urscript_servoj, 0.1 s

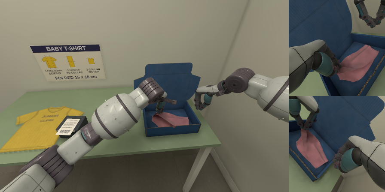R joints 90 69 -62 105 71 -57 16, 751 -372 922, 0 0 -100, 94 35 0, 0, tips 20 52 152, 31 65 155, 5 64 154. L joints 82 13 -56 98 27 -82 37, 774 -146 896, 9 -3 -100, -91 41 -9, 0, tips 19 -51 153, 31 -59 154, 7 -62 155. Torso joints 412. Base. Head -5 35. Camera 232 -8 1381, 82 -7 -57, -9 -100 0
servoj([1.5645, 1.2013, -1.0793, 1.8353, 1.2334, -0.9926, 0.2734]) # right
rq_move(255) # right
set_thumb([0.020, 0.052, 0.152]) # right
set_index([0.031, 0.065, 0.155]) # right
set_middle([0.005, 0.064, 0.154]) # right
servoj([1.4313, 0.2285, -0.9763, 1.7187, 0.4702, -1.4262, 0.6537]) # left
rq_move(255) # left
set_thumb([0.019, -0.051, 0.153]) # left
set_index([0.031, -0.059, 0.154]) # left
set_middle([0.007, -0.062, 0.155]) # left
set_torso([0.412])
set_base([0.000, 0.000, 0.0000])
set_head([-0.0880, 0.6092])

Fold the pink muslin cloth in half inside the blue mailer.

set_thumb([0.021, 0.054, 0.152]) # right
set_index([0.031, 0.064, 0.155]) # right
set_middle([0.006, 0.063, 0.154]) # right
servoj([1.4316, 0.2282, -0.9764, 1.7191, 0.4707, -1.4280, 0.6537]) # left
set_thumb([0.025, -0.080, 0.140]) # left
set_index([0.028, -0.041, 0.145]) # left
set_middle([0.007, -0.051, 0.149]) # left
